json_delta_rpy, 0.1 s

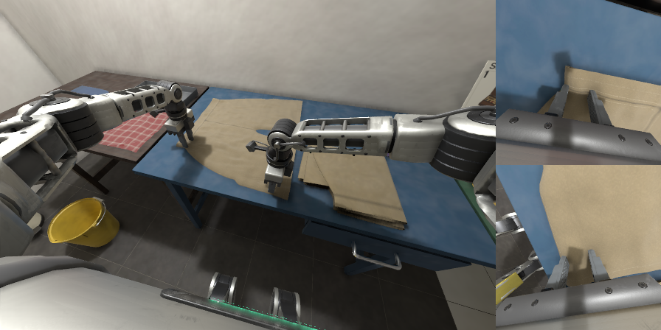R 431 -1 795, 0 0 -100, 100 -9 0, 36. L 568 367 795, 1 0 -100, 100 -8 1, 36. Base. Head 12 50. Camera 115 16 1256, 63 13 -76, 21 -98 0

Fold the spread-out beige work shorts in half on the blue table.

{}
